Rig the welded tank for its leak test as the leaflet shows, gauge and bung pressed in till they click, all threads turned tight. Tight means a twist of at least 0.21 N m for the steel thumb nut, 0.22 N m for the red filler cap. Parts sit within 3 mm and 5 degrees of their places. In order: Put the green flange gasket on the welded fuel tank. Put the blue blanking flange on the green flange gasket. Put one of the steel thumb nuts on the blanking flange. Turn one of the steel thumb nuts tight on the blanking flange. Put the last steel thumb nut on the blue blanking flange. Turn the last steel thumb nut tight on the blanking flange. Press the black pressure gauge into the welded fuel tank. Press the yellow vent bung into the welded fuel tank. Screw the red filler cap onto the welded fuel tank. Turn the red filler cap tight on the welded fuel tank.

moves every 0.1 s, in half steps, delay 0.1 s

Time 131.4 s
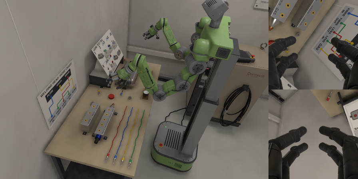C541 R543703679452577543427493431022t518481647i518519646m482519646r482481647e618704611 L478703492435576496432440458064t518540647i518460647m482461646r482539646e559720495

B509566509
B509569509
B509570509
B510570509
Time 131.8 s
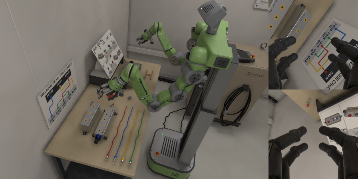C541 R527703651451576542429493430022t518481647i518519646m482519646r482481647e603704586 L467703463436576495433440457064t518540647i518460647m482461646r482539646e548720469

B510569509
B509569509
B509568509
B509566509
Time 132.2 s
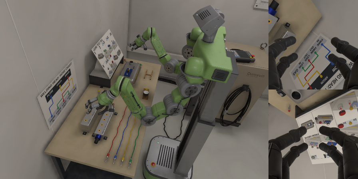C541 R511703621450576541431493428022t518481647i518519646m482519646r482481647e589704559 L455703432436576493434440455064t518540647i518460647m482461646r482539646e537720440

B509562508
B508559508
B508555507
B507551507
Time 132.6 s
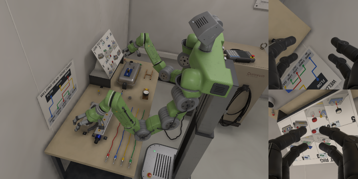C541 R497702594449576540433494426022t518481647i518519646m482519646r482481647e576704534 L446703403436576492435440453064t518540647i518460647m482461646r482539646e527720414

B506546506
B505541505
B505534504
B504528504
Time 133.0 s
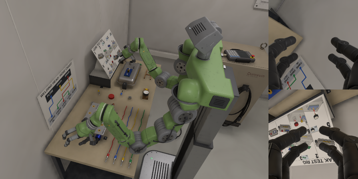C541 R487702574448576539434494425022t518481647i518519646m482519646r482481647e567704515 L439703382436576491436440452064t518540647i518460647m482461646r482539646e520720394

B503521503
B502515502
B502508501
hold
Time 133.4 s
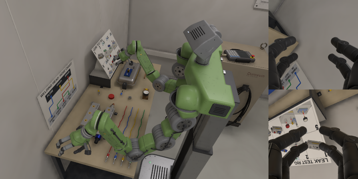C541 R482702564448576538435494424022t518481647i518519646m482519646r482481647e563704506 L436703372436576490436440451064t518540647i518460647m482461646r482539646e517720385

hold
hold
hold
hold
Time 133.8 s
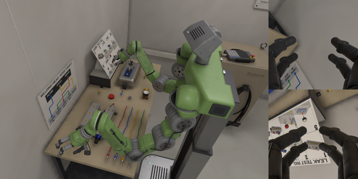C541 R482703564448576538435493424022t518481647i518519646m482519646r482481647e563704505 L436703372436576490436440451064t518540647i518460647m482461646r482539646e517720384

hold
R502502498 L502502498
R502510500e498512500 L502510500e498512500
R502522500e498524502 L502522502e498524500
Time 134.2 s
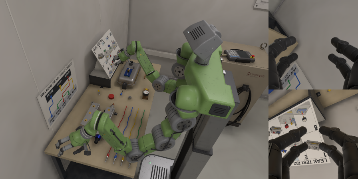C541 R482703564448576538435493424022t518481647i518519646m482519646r482481647e563704505 L436703371436576490436440451064t518540647i518460647m482461646r482539646e517720384

R502536500e498536502 L502534500e498536500
R502546500e500544500 L502544500e502544500
R502554500e502550498 L502554498e506552502
R502552500e502550498 L502554500e504552502
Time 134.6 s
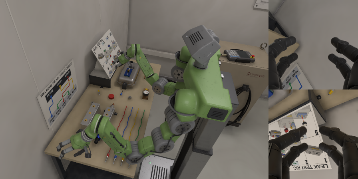C541 R482710564448576538435493424022t518481647i518519646m482519646r482481647e563711505 L436710372436576490436440451064t518540647i518460647m482461646r482539646e517727384

R504546500e500548500 L504546500e500548500
R504544500e498546500 L504542500e498546500
R502544500e498546502 L502544500e498546500
R502544500e498546502 L502544500e498546500
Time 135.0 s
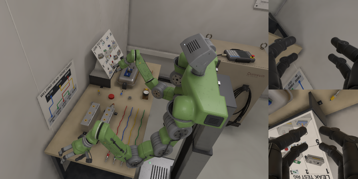C541 R482721564448576538435493424022t518481647i518519646m482519646r482481647e563721505 L436721371436576490436440451064t518540647i518460647m482461646r482539646e518738384

R502544500e498546500 L502544500e498546500
R502544498e498546500 L502544500e498546500
R502544498e498546500 L502544500e498546500
R502544500e498546502 L502542500e498544500
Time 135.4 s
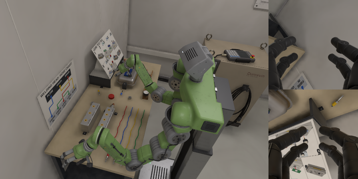C541 R482731564448576538435493424022t518481647i518519646m482519646r482481647e563733505 L436732372436576490436440451064t518540647i518460647m482461646r482539646e517750384

R502544500e498546502 L502544500e500544500
R502542500e498544500 L502544500e500544500
R502542500e498542500 L502542500e498544500
R502534500e496538502 L502532498e494538500
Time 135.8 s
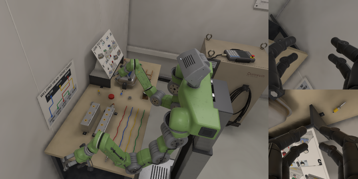C541 R482740564448576538435493424022t518481647i518519646m482519646r482481647e563740505 L436740372436576490436440451064t518540647i518460647m482461646r482539646e518757384

R502522500e496528504 L502520498e492526500
L502508500
hold
hold
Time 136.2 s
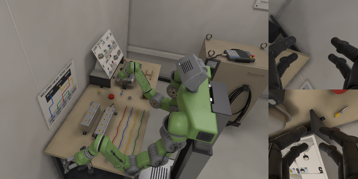C541 R482745564448576538435493424022t518481647i518519646m482519646r482481647e563746505 L436745371436576490436440451064t518540647i518460647m482461646r482539646e517762384

hold
hold
R485508483509484488500
R466514466517464475500e470492499
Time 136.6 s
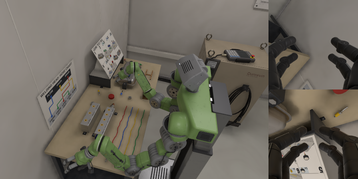C541 R482745564448577538436494424022t518481647i518519646m482519646r482481647e562746505 L436745372436576490436440451064t518540647i518460647m482461646r482539646e517762384

R448518451524442461500e454482500
R442520447528428453500e450466500 Le498500500
R444520449530418449500e454454498 Le496500500
R450520454528412451500e454450498 Le494502500
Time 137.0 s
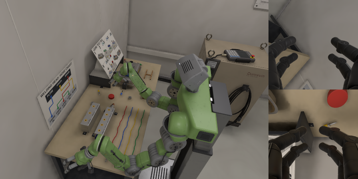C541 R472749555455583532468519407022t518481647i518519646m482519646r482481647e555742505 L436745372436576490436440451064t518540647i518460647m482461646r482539646e517762384

R454516456524408455500
R456516458520408457500
R456516460518406459500
R456518460514406461500
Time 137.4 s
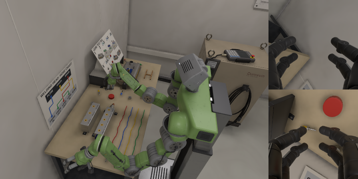C541 R462753546468592523539535415022t518481647i518519646m482519646r482481647e545731505 L436745371436576490436440451064t518540647i518460647m482461646r482539646e516763384

R456518460512404465500
R456518460508402466500e438464503
R454520458503400470500e430476505
R452522456499400472500e426478504
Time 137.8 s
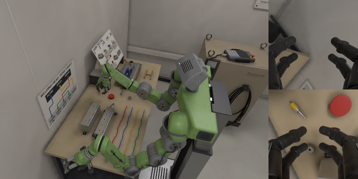C541 R452757537482598513591521464022t518481647i518519646m482519646r482481647e533721506 L436745371436576490436440451064t518540647i518460647m482461646r482539646e516763384

R448524451495402476500e424476500
R444528449493404480500e420474498
R448530453493426486500e434476495
R460526462494454492500e450482492 Le506496502
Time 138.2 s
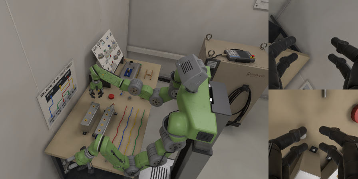C541 R442763527497600503595502532022t518481647i518519646m482519646r482481647e517715506 L436745371436576490436440451064t518540647i518460647m482461646r482539646e516763384

R477520477498478498500e472500495
R490512490
hold
hold
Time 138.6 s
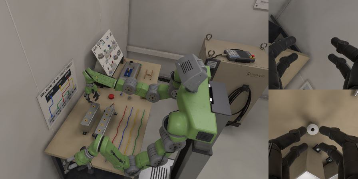C541 R435768521501600500585499552022t518481647i518519646m482519646r482481647e510713505 L436745371436576490436440451064t518540647i518460647m482461646r482539646e516763384

hold
hold
hold
hold
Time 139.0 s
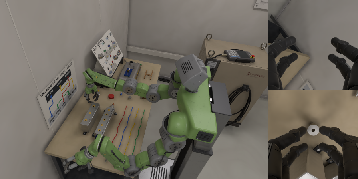C541 R435768522501600500586499552022t518481647i518519646m482519646r482481647e510713505 L436745371436576490436440451064t518540647i518460647m482461646r482539646e516763384

R506498502
hold
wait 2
R504512502
R504528504
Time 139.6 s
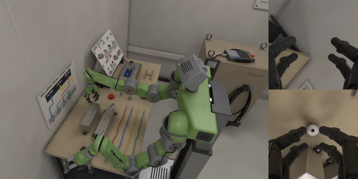C541 R435768522500600500586499552022t518481647i518519646m482519646r482481647e510714505 L436745371436576490436440451064t518540647i518460647m482461646r482539646e516763384

R504536504498500502500
R502534502
R502528500
R502520500
